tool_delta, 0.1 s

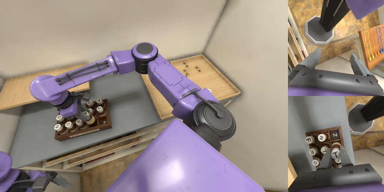R -272 491 235, 16 99 4, 27 0 -96, 28. L -275 476 -75, 35 86 -37, -18 -32 -93, 94. Base. Head -44 55. Camera 642, 0 82 57, 100 0 0

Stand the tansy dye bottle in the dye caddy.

R499500504500500500474 L500500500 B500500500
